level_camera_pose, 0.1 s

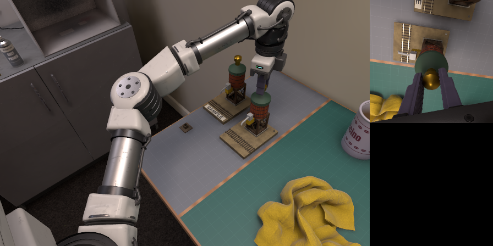R 172 502 571, 0 100 0, 52 0 86, 23. Base. Camera 699, -8 74 67, 99 10 0
R543626393500600500552500586023 B500500500

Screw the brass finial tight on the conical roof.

R543626393500600500584500554017
